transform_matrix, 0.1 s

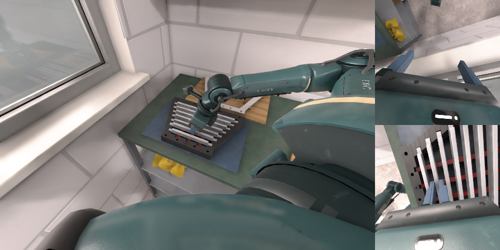R 381 -275 56, 29 16 -94, 49 -87 0, 9. L 398 213 312, 0 0 -100, 0 100 0, 110. Base. Head -35 47. Camera 94 -46 472, 56 -39 -73, -57 -82 0
right matrix: 0.819 0.493 0.292 0.381 0.466 -0.870 0.161 -0.275 0.334 0.004 -0.943 0.056; gripper: 0.009
left matrix: -1.000 0.000 0.000 0.398 0.000 1.000 -0.001 0.213 0.000 -0.001 -1.000 0.312; gripper: 0.110
base: 0.000 0.000 0.000
head: -0.612 0.820

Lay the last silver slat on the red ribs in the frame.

right matrix: 0.825 0.490 0.283 0.381 0.465 -0.872 0.152 -0.274 0.321 0.006 -0.947 0.052; gripper: 0.000
left matrix: -1.000 0.000 0.000 0.398 0.000 1.000 -0.001 0.213 0.000 -0.001 -1.000 0.311
